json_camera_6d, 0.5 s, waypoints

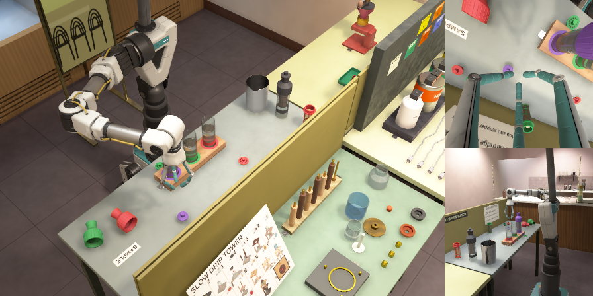R -168 135 1773, 1 67 74, 68 -54 49, 23, tips 0 -20 199, 15 9 198, -15 8 198. Base. Camera 1546, -1 -68 -73
{"arm": {"position": [-0.168, 0.135, 1.773], "rotation": [-0.731, -0.500, 0.465, 0.683, -0.545, 0.487], "gripper": 0.023, "thumb": [0.000, -0.020, 0.199], "index": [0.015, 0.009, 0.198], "middle": [-0.015, 0.008, 0.198]}, "base": [0.000, 0.000, 0.000]}

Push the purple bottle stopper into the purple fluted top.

{"arm": {"position": [-0.155, 0.236, 1.811], "rotation": [-0.738, -0.489, 0.466, 0.675, -0.548, 0.494], "gripper": 0.031, "thumb": [0.000, -0.022, 0.199], "index": [0.019, 0.011, 0.199], "middle": [-0.019, 0.011, 0.199]}, "base": [0.000, 0.000, 0.000]}
